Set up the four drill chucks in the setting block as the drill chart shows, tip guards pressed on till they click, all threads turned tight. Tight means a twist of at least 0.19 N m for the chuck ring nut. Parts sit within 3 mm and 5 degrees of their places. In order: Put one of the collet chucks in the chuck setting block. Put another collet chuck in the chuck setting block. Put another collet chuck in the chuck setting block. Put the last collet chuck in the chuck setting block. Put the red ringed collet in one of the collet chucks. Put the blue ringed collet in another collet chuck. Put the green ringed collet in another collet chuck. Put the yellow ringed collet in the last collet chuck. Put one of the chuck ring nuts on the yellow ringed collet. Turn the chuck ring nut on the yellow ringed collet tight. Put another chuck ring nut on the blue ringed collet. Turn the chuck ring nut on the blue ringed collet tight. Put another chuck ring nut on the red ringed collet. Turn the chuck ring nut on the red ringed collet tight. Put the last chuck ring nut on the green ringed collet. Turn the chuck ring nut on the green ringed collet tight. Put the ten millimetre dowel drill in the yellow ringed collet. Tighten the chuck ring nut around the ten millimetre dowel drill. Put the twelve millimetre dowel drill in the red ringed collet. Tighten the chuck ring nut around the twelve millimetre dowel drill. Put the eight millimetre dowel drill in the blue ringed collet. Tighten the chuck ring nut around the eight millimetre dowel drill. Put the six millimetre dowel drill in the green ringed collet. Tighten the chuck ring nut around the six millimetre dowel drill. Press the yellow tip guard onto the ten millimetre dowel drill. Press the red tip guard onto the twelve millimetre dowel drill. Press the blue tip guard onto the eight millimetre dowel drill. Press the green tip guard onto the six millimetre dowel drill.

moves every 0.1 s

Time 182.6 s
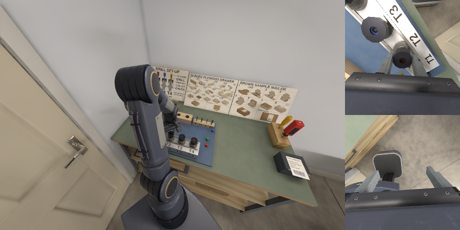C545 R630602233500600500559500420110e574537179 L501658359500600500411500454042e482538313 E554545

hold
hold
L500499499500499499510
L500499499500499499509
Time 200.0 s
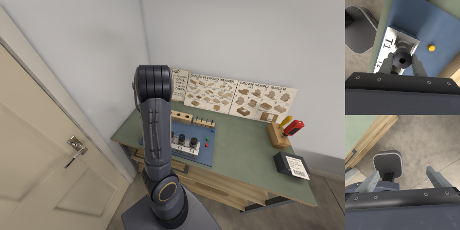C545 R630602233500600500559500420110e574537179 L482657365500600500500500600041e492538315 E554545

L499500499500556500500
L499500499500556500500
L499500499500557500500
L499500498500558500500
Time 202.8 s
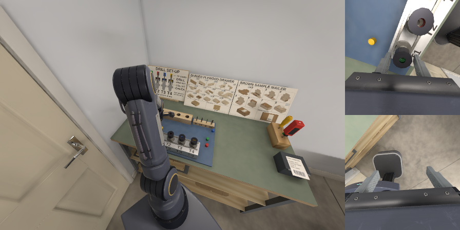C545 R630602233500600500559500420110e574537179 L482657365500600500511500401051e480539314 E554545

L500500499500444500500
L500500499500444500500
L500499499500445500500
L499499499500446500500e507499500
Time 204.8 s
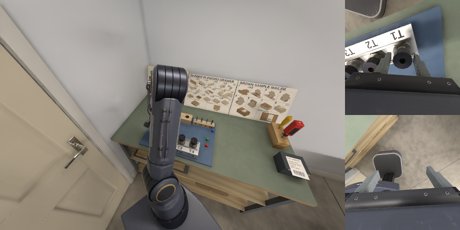C545 R630602233500600500559500420110e574537179 L482657364500600500420500559051e501540316 E554545

L500500499500445500500
L499500499500447500500
L499500499500457500500
L499499499500468500460
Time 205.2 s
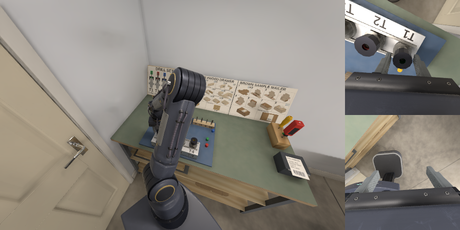C545 R630602233500600500559500420110e574537179 L482657364500600500400500495051e513543319 E554545

L499499499500482500460
L499499499500491500460
L499500499
L500500500500499500460
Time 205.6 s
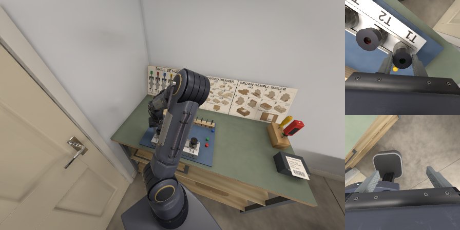C545 R630602233500600500559500420110e574537178 L482657364500600500402500482043e516545319 E554545

L499500500500500500490
L499500499501501499490
L499500499501501499490
L499500500500500500500
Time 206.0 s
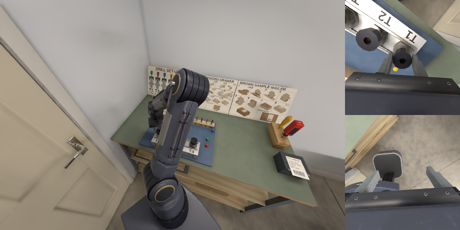C545 R630602233500600500559500420110e574537179 L482657364500600500402500483042e515544319 E554545

hold
hold
hold
L499500499500523500500
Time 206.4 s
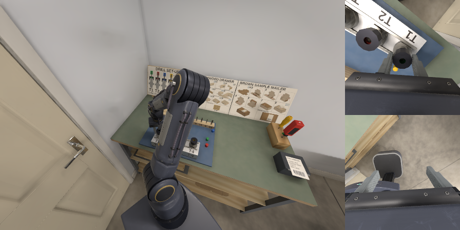C545 R630602233500600500559500420110e574537179 L482657364500600500401500485042e516545319 E554545

L499500499500546500500
L499500499500557499500
L500500499500556499500
L500500499500557499500
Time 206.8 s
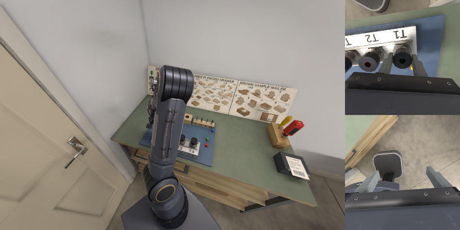C545 R630602233500600500559500420110e574537179 L482657364500600500420500561042e505541317 E554545

L500500499500558499500
L500500499500557499500
L500500499500557500500
L500500499500557500500
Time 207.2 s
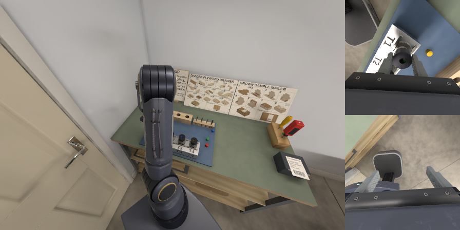C545 R630602233500600500559500420110e574537179 L482657365500600501491499600042e494539315 E554545

L500500499499557500500
L500500498500556500500
L500500498500556500500
L500500498499558500500
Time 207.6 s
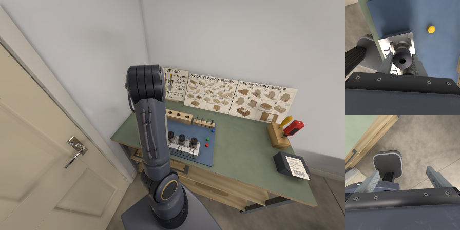C545 R630602233500600500559500420110e574537178 L482657365500600501567500575042e487538314 E554545

L499500498499558500500
L499500498499557500500
L499500498499557500500
L499500498500558500500
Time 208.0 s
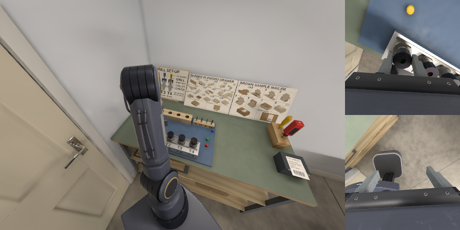C545 R630602233500600500559500420110e574537178 L482657365500600500600500501042e484539314 E554545

L499500498500557500500
L499500498500556501500
L499500498500557501500
L498500498500557500500
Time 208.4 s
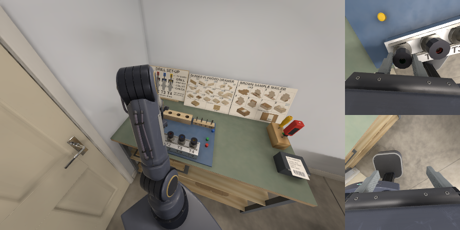C545 R630602233500600500559500420110e574537178 L482657365500600500569500427042e481539314 E554545

L498500498500558500500
L498500498500557501500
L498500498500557501500
L499500499500557500500
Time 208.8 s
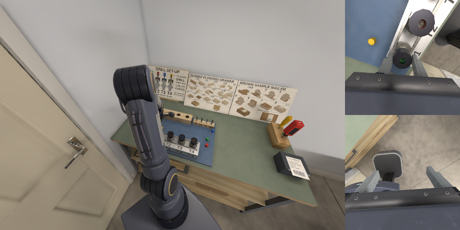C545 R630602233500600500559500420110e574537178 L482658364500600500494500400042e480539314 E554545

L499500499500557500500
L499500499500558500500
L499500499500553500510
L499500499501535500509
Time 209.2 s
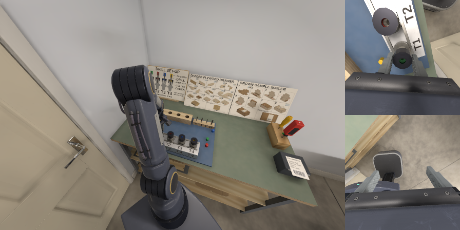C545 R630602233500600500559500420110e574537179 L482658364500600500426500433042e479539314 E554545

hold
hold
hold
L499499499500500500500
L499499499500496500500
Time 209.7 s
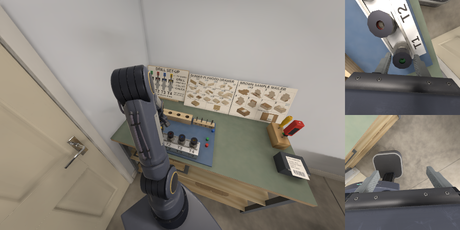C545 R630602233500600500559500420110e574537179 L482658364500600500422500437051e478539314 E554545

L499499499500478500500
L500500500500458500500
L500500499500448500500
L500499499500446500500
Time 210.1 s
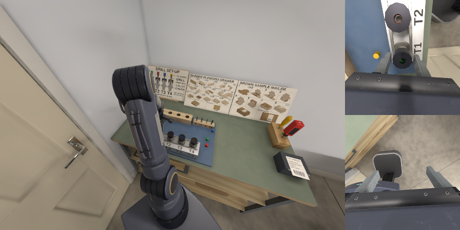C545 R630602233500600500559500420110e574537179 L482658364500600500461500408051e479539314 E554545

L499499499500444499500
L499499499500446500500
L500500499500445500500
L500500499500446500500
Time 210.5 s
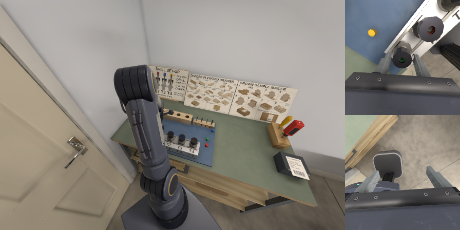C545 R630602233500600500559500420110e574537179 L482658364500600500538500408051e480539314 E554545

L499500499500445500500
L499499499500445500500
L500499499500446500500
L500499499500446500500
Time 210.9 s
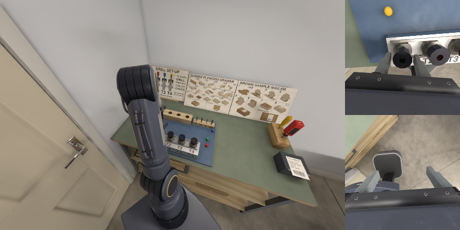C545 R630602233500600500559500420110e574537179 L482658364500600500588500453051e482539314 E554545

L500499499500444500500e508500500
L499499499500445500500
L499499499500445500500
L499500499500446500500
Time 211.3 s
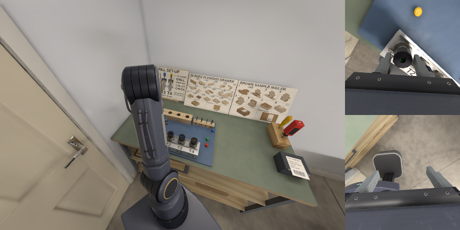C545 R630602233500600500559500420110e574537179 L482657364500600500595500531051e485539314 E554545

L500500499501445500500
L500499500501446500500
L499499499500446499500
L499500499500445499500e515500503
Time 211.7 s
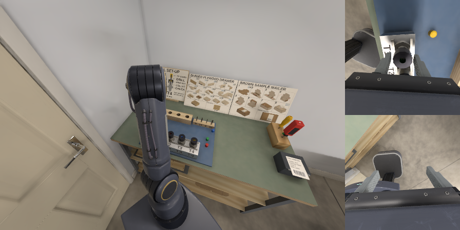C545 R630602233500600500559500420110e574537179 L482657365500600500536500593051e488538315 E554545

L499500499500446500500
L500499499500445500500
L500499499500445500500
L499500499500446500500
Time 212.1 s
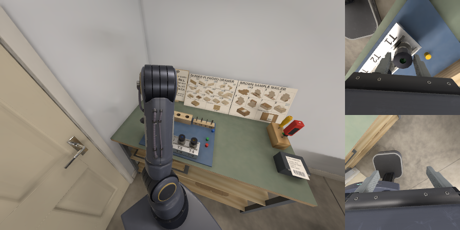C545 R630602233500600500559500420110e574537179 L482658364500600500459500591051e496539316 E554545

L499500499500445500500
L499499499500445500500
L500499499500446500500
L500499500500448500500
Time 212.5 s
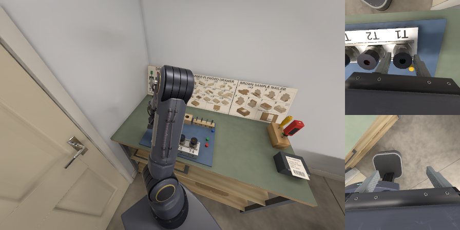C545 R630602233500600500559500420110e574537179 L482658364500600500406500535051e506541318 E554545

L499500500500456500500
L499500499500468500460
L499500499500481500460
L499499499500492500460
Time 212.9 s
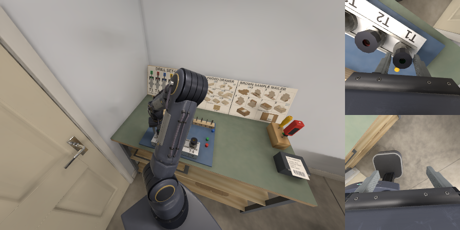C545 R630602233500600500559500420110e574537178 L482658364500600500401500487051e515544319 E554545

L499499499500498500500
L500499499500499500460
L499500499500500500490
L499500499500500500490
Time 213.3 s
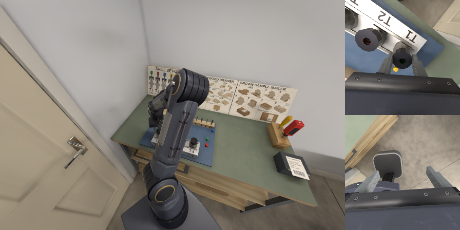C545 R630602233500600500559500420110e574537178 L482658364500600500401500484042e515545319 E554545

L499500499500500500490
hold
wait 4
L499500499500523500500
L499500499500546500500
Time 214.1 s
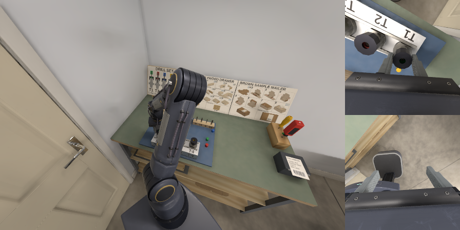C545 R630602233500600500559500420110e573537179 L482658364500600500400500506042e513544319 E554545

L499500499500557500500
L499500499500556499500
L500500499500557499500
L500500499500557499500
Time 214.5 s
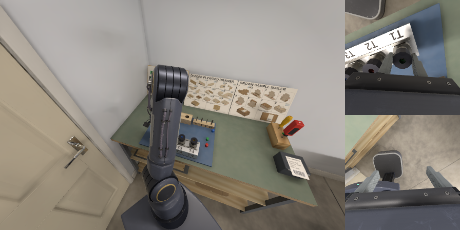C545 R630602233500600500559500420110e574537179 L482658365500600500437500577042e501540317 E554545

L500500499500557499500
L500500499500557500500
L500500499500558500500
L500500498500558500500
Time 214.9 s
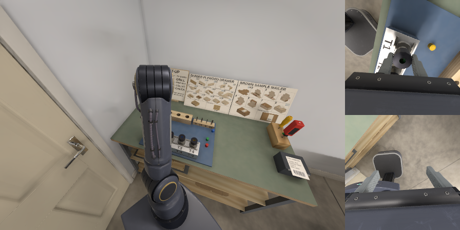C545 R630602233500600500559500420110e574537179 L482658365500600500514500599041e492539315 E554545

L500500498500556499500
L500500498499557500500
L500500498500556500500
L499500498500556500500
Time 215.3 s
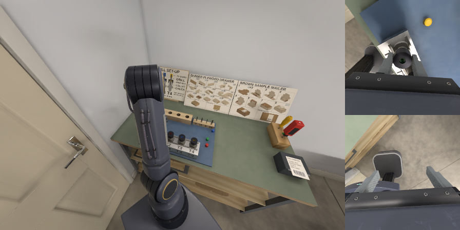C545 R630602233500600500559500420110e574537179 L482658365500600501582499557041e486539315 E554545

L499500498499556500500
L499500498499557500500
L499500498500557500500
L499500498500557500500
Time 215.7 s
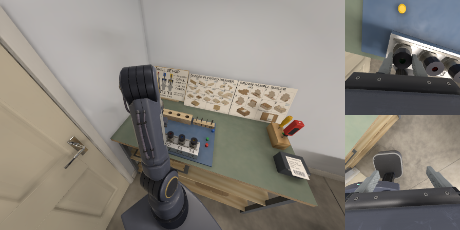C545 R630602233500600500559500420110e574537179 L482658365500600501598500479041e483539314 E554545

L499500498500557500500
L499500498500557500500
L499500498500558500500
L499500498500558501500
